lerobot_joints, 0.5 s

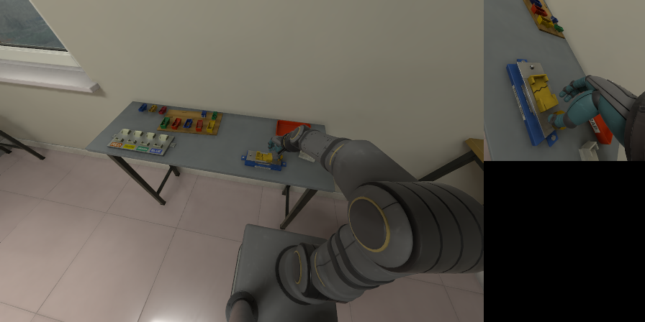R joints -3 0 7 126 30 21 -42, 448 117 56, 0 0 -100, 88 47 0, 40, tips 15 14 105, 20 66 106, 5 66 106. Torso joints 387. Base. Camera 11 173 576, 58 11 -81, 19 -98 0
{"j1.pos": -3.0, "j2.pos": -0.2, "j3.pos": 7.5, "j4.pos": 125.7, "j5.pos": 29.8, "j6.pos": 21.3, "j7.pos": -42.1, "grip.pos": 50, "thumb_x.pos": 15.4, "thumb_y.pos": 13.7, "thumb_z.pos": 104.6, "index_x.pos": 20.2, "index_y.pos": 66.1, "index_z.pos": 105.5, "middle_x.pos": 5.0, "middle_y.pos": 66.3, "middle_z.pos": 105.5, "t1.pos": 386.5, "forward.pos": 0.0, "left.pos": 0.0, "turn_left.pos": 0.0}

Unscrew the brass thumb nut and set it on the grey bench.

{"j1.pos": -1.5, "j2.pos": -1.9, "j3.pos": 5.6, "j4.pos": 128.4, "j5.pos": 35.2, "j6.pos": 22.1, "j7.pos": -50.0, "grip.pos": 46, "thumb_x.pos": 11.9, "thumb_y.pos": 14.3, "thumb_z.pos": 105.0, "index_x.pos": 20.0, "index_y.pos": 63.7, "index_z.pos": 105.3, "middle_x.pos": 5.0, "middle_y.pos": 64.4, "middle_z.pos": 105.5, "t1.pos": 386.5, "forward.pos": 0.0, "left.pos": -0.1, "turn_left.pos": 0.0}
